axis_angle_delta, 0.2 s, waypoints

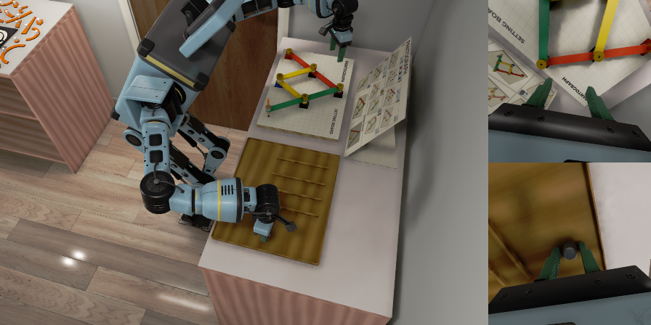R 504 -484 23, -1 0 -100, -9 -100 0, 37. L 591 278 172, 0 0 -100, -54 84 0, 65. Base. Camera 652 -1076 1239, -20 56 -80, 96 28 -4

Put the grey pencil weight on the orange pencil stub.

right position: 0.0 0.0 0.0; rotation: -0.09 0.90 -0.43 0.3; gripper: 1.9
left position: 0.0 0.0 0.0; rotation: -0.03 -0.97 -0.24 0.3; gripper: 6.5
base: 0.0 0.0 0.0
